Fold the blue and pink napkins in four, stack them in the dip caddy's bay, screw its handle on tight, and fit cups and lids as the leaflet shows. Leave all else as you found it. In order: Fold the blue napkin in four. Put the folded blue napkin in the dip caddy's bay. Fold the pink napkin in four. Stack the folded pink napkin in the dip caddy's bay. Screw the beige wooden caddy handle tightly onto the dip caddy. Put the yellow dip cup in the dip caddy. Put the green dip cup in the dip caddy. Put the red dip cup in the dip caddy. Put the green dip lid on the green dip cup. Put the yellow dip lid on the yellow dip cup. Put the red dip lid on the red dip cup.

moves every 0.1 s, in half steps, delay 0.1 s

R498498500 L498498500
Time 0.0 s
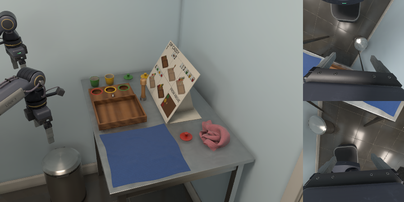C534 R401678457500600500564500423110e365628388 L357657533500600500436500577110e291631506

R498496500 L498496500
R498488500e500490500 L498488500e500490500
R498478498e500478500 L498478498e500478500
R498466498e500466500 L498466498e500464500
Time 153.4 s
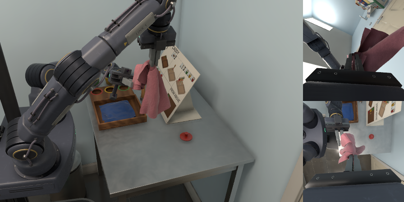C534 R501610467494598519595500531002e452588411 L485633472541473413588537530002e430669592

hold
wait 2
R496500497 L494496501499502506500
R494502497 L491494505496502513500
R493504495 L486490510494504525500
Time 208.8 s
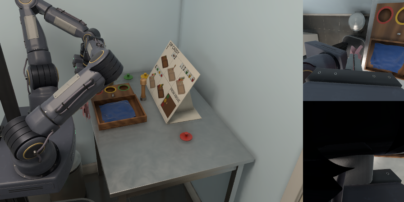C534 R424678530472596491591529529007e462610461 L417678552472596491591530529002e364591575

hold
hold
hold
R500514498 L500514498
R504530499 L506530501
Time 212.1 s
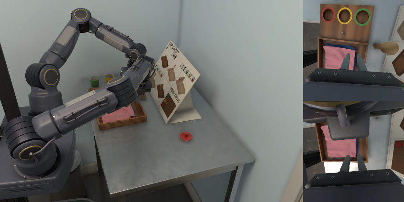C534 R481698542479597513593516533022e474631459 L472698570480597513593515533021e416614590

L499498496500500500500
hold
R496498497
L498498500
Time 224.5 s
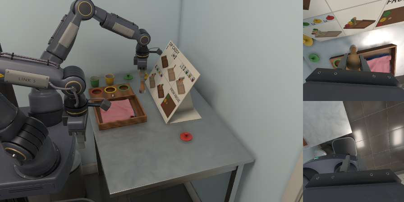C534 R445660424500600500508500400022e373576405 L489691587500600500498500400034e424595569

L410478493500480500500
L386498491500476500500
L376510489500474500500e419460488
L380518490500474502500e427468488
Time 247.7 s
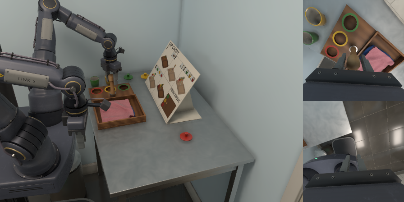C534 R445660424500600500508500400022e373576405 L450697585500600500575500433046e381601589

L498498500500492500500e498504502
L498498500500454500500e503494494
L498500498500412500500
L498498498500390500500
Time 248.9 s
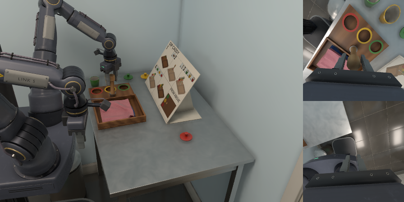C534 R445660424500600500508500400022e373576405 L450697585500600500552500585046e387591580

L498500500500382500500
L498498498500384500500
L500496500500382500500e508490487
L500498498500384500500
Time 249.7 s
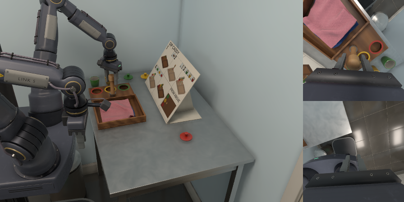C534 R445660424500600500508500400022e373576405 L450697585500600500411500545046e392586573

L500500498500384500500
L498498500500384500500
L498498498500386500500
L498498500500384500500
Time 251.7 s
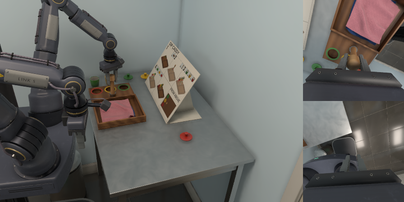C534 R445660424500600500508500400022e373576405 L450698585500600500416500446034e395585570

L498498500500618498500e487508514
L498498500500618498500
L498498500500618498500
L500498500500616498500e487510514
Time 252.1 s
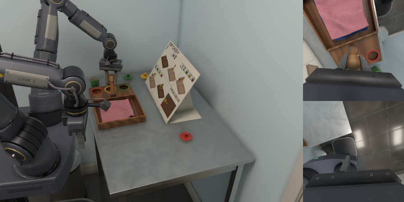C534 R445660424500600500508500400022e373576405 L450698585500600500403500525034e393586573

L500498500500618498500
L500498500500616498500
L500498498500616498500
L500498498500614498500e485512516
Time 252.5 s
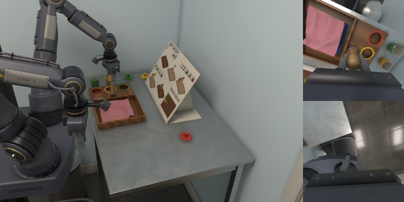C534 R445660424500600500508500400022e373576405 L449698585500600500453500588034e391588576

L500496498500614500500
L500496498500616500500
L500496498500616500500e487514518
L500496498500616500500
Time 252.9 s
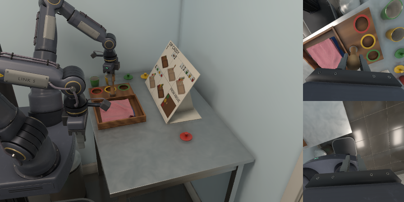C534 R445660424500600500508500400022e373576405 L450698585500600500533500595034e388591579

L500496498500616500500
L500496498500618500500e485520520
L498496498500618500500
L498496498500616500500
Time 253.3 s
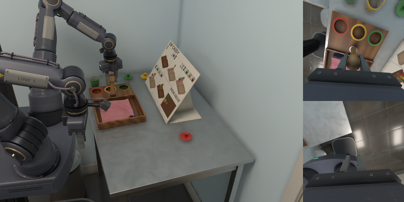C534 R445660424500600500508500400022e373576405 L450698585500600500592500540034e385594583

L499496496500614500500e484524522
L499496496500616500500
L498496498500608500500
L498496498500572500500
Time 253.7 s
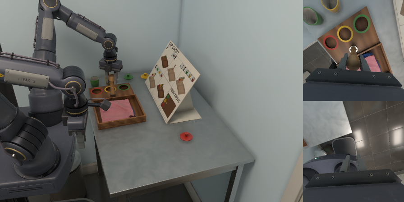C534 R445660424500600500508500400022e373576405 L450698585500600500592500461034e382599587

hold
hold
L498496498500500500500
hold
L498496498500500500512
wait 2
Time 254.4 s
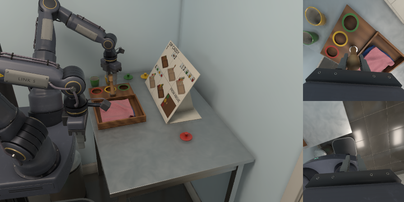C534 R445660424500600500508500400022e373576405 L450698585500600500575500434034e381601589

hold
hold
hold
L498498498500492500500
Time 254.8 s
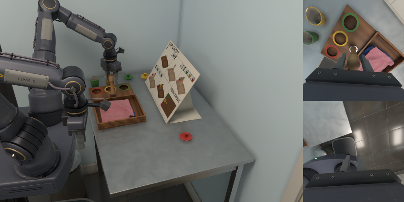C534 R445660424500600500508500400022e373576405 L450697585500600500575500434046e381601589

L498498498500454500500e503492494
L498498498500414500500
L500500498500390500500
L500498498500384500500
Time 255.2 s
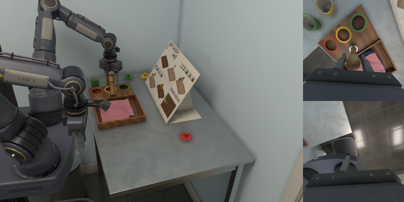C534 R445660424500600500508500400022e373576405 L450697585500600500595500469046e382599587

L500498500500386500500e512478480
L498498500500386500500
L498498500500384500500
L498498498500386500500e511482482
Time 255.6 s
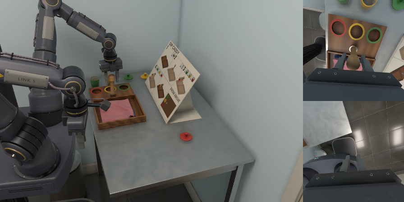C534 R445660424500600500508500400022e373576405 L450698585500600500588500548046e385594583

L498498498500386500500
L498500498500384500500
L500498498500382500500
L498498498500386500500e510488488
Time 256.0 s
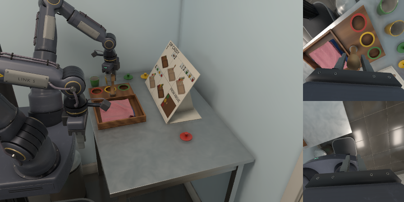C534 R445660424500600500508500400022e373576405 L450698585500600500526500597046e388591579

L498498500500384500500
L498500500500386500500
L500498498500386500500
L500498498500384500500
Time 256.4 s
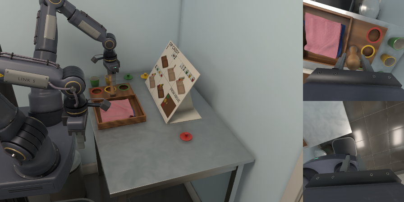C534 R445660424500600500508500400022e373576405 L450698585500600500447500585046e391588576

L498498500500384500500e506494489
L498498500500386500500
L498498500500386500500
L500498498500384498500
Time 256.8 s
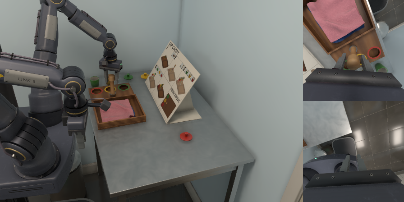C534 R445660424500600500508500400022e373576405 L450697585500600500402500519046e392587573

L498500498500384498500
L498500498500392500500
L498498498500430500500
L500498500500474500500
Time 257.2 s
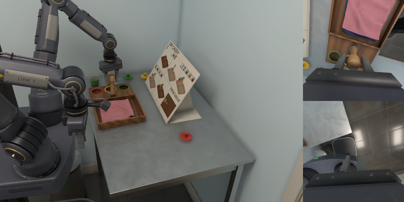C534 R445660424500600500508500400022e373576405 L450698585500600500417500445046e395585570

L498498500
L498500500500500500460
L498498500500500500460
L498498500500500500460
hold
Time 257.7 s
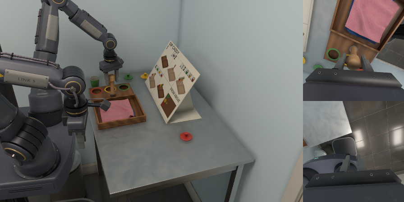C534 R445660424500600500508500400022e373576405 L450698585500600500420500441046e395585570

L498500498500500500460
hold
L498500498500508500500
L498500498500546500500e492504511
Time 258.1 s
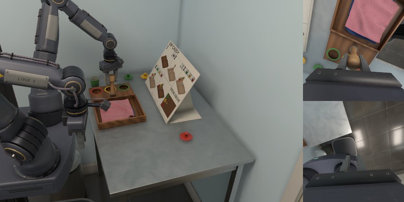C534 R445660424500600500508500400022e373576405 L450697585500600500420500441034e395585570

L498500498500588500500
L498500498500612500500
L498500498500616500500
L498498498500616500500
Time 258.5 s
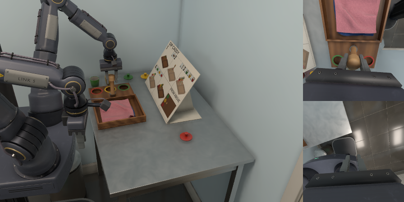C534 R445660424500600500508500400022e373576405 L450697585500600500401500487034e394585572

L498498498500614500500e487510516
L498498498500618500500
L498498498500616500500
L498498498500614500500
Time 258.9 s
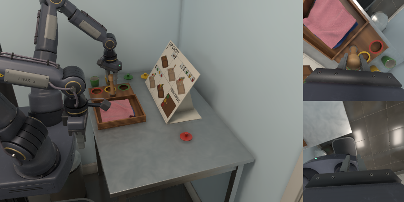C534 R445660424500600500508500400022e373576405 L450698585500600500423500564034e391587574

L498498498500616500500
L498498498500616500500e485514518
L498498498500614500500
L498498498500616500500
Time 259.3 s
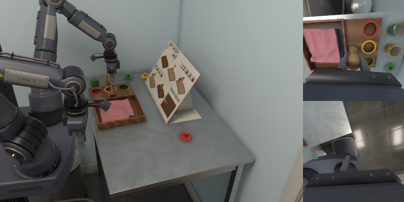C534 R445660424500600500508500400022e373576405 L450698585500600500493500600034e389589577

L498498498500612500500
L498498498500474500500e503498496
hold
hold
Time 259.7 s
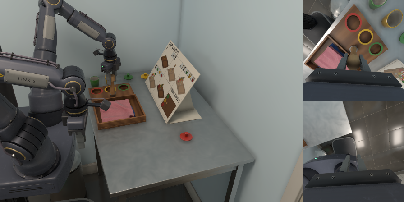C534 R445660424500600500508500400022e373576405 L449697585500600500542500591034e388591579

hold
hold
L500500498500510500500
L500500498500522500500
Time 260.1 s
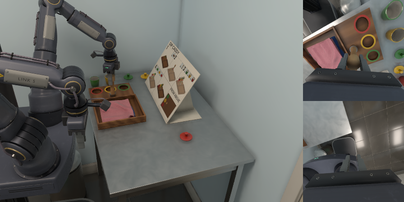C534 R445660424500600500508500400022e373576405 L449697585500600500522500598034e388590578

L500500498500530500500
L500500498500530500500
L500498498500530500500
L500498498500530500500
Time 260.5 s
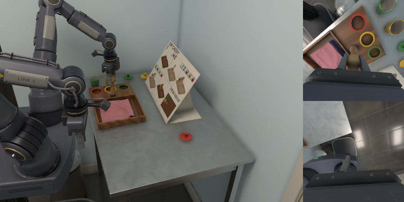C534 R445660424500600500508500400022e373576405 L450697585500600500539501592034e388591579

L500498498500532500500
L500498498500532500500
L498498498500532500500
L498500498500532500500
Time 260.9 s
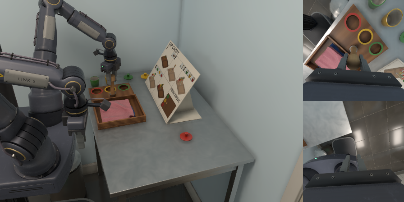C534 R445660424500600500508500400022e373576405 L450697585500600500556500583034e388592580

L498500498500522500500
hold
hold
L498500498500502500520
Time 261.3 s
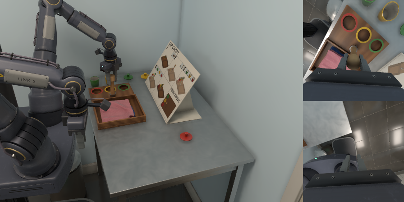C534 R445660424500600500508500400022e373576405 L450697585500600500565500576034e387592580

hold
hold
hold
hold
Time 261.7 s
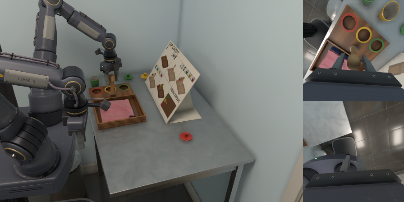C534 R445660424500600500508500400022e373576405 L450698585500600500566500575054e387592580

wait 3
L489492506500498498522
L473486514498494498500
L451484528499486496500e460476475
L434486542497482493500e453472466
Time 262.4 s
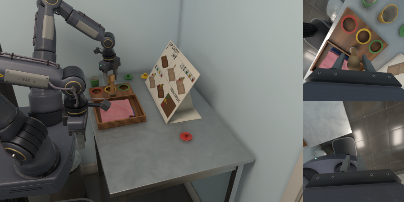C534 R445660424500600500508500400022e373576405 L447696586500600499565500576054e385590578

L423488562495476493500e453474464
L424494576495472491500e462486475
L448504591495470491500
L473516599495468491500
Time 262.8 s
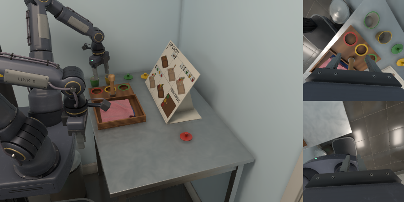C534 R445660424500600500508500400022e373576405 L433694598506600497551499586076e376586572

L509532603496466489500
L532544597496464489500
L547550585498466489500
L547550571497470491500
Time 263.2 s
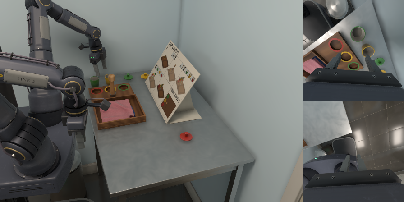C534 R445660424500600500508500400022e373576405 L433700618514599496530500595076e374595583

L538536549499480494500
L527524531501488496500
L514510514503494496500
hold
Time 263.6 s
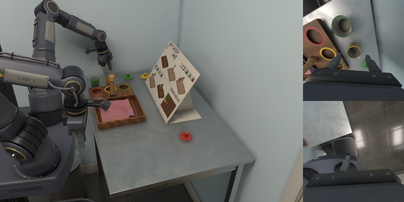C534 R445660424500600500508500400022e373576405 L440708630519598497514501599076e378606592

hold
L499498496500500500500
hold
L500498498
hold
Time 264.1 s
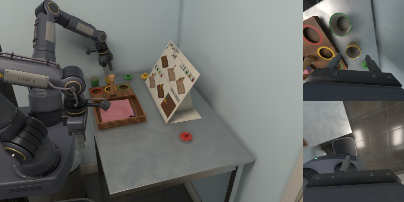C534 R445660424500600500508500400022e373576405 L441709630520598497513500599076e378607593

hold
L498506498
L498516498
L499530496
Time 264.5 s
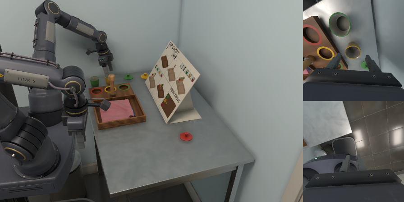C534 R445660424500600500508500400022e373576405 L441710631520598497513500599076e378607593

L501538496e502524514
L501534496e502524514
L501524496e503516509
Le503508505
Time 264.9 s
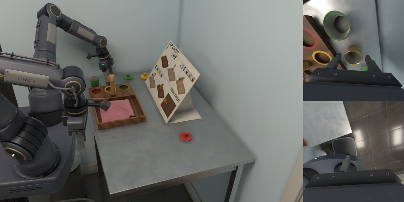C534 R445660424500600500508500400022e373576405 L441717630520598497513500599076e379611595

hold
L498498500
hold
hold
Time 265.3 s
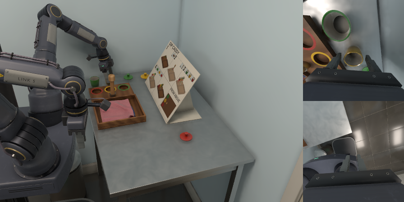C534 R445660424500600500508500400022e373576405 L441718630520598497513500599076e379612596

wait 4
L500496498
hold
hold
L500498498
hold
L500498498500498500472
hold
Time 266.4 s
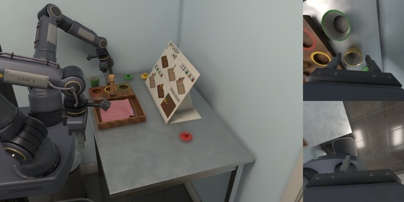C534 R445660424500600500508500400022e373576405 L441718630520598497513500599076e379612596

L498498498
hold
hold
hold
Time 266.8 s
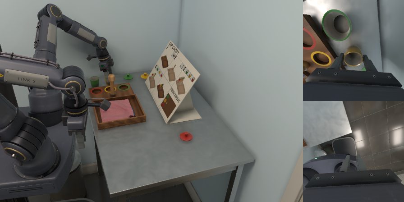C534 R445660424500600500508500400022e373576405 L441718630520598497512500599055e379612596

hold
L500498498500500500491
L501490494500502500500
L500476488500504500500
L502456474502508500500
L505440456502514500500
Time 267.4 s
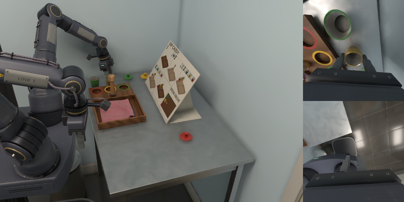C534 R445660424500600500508500400022e373576405 L441716629520598497514500599055e379611595

L509436435500520500500
L510444415498528502500
L512466407498532502500
L513494411500530500500e498482486
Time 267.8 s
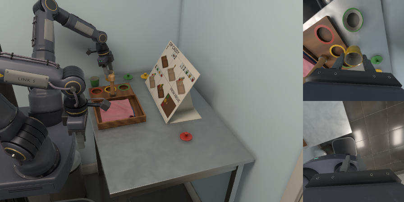C534 R445660424500600500508500400022e373576405 L443705617519598495527500596055e378600588

L510514431500524500500e502498500
L506524452498516500500
L502520476498508500500
L500510488500504500500
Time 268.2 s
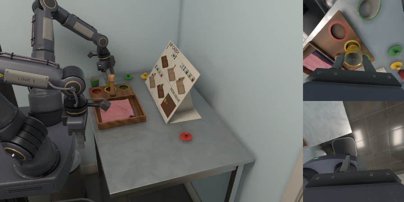C534 R445660424500600500508500400022e373576405 L445706603517598491544500590055e379599586

hold
hold
hold
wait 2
L498504500
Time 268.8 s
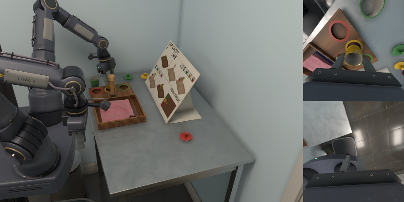C534 R445660424500600500508500400022e373576405 L445707601517598491545500589055e379599587

L498512502
L500522502
L500528502
L498528500
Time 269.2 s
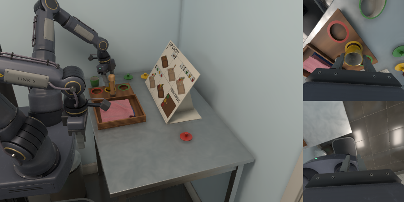C534 R445660424500600500508500400022e373576405 L445710602517598491545500589055e380601588

L498522498500500498510
L500510498
hold
hold
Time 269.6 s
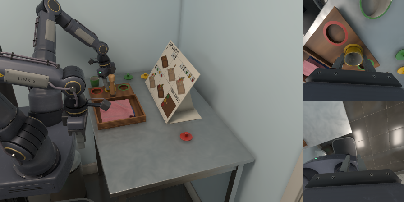C534 R445660424500600500508500400022e373576405 L445715602518598491545500589060e380604591

L498498498
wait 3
L498488498
L496474501502496502511
L482464513503490505500
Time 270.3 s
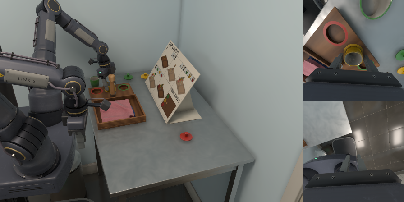C534 R445660424500600500508500400022e373576405 L445714602518598491545500589065e380603590

L462460530503480509500
L435468550504466513500
L416480567505456517500
L409496572505454519500
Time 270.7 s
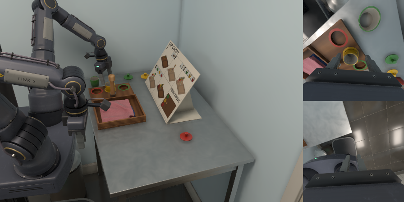C534 R445660424500600500508500400022e373576405 L438707608513599495532500595076e378597585

L414506567503458519500
L435512548502468514500
L456512531502478511500
L479508515501488504500e495510507
